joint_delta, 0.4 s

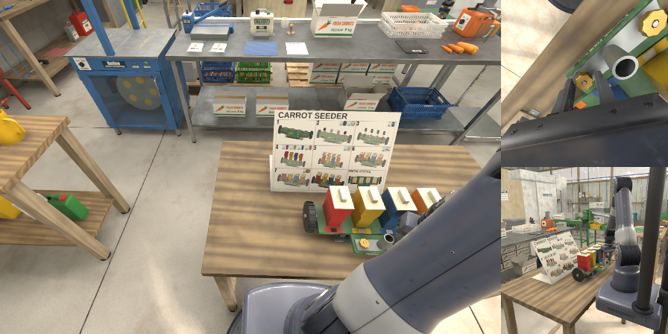R joints 53 29 111 6 38 -31, 284 -274 85, 8 0 -100, 45 89 3, 35. Torso joints 534. Base. Camera 18 155 716, 65 2 -76, 4 -100 0

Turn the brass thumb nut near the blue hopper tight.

R500453485489565493525 B500500500
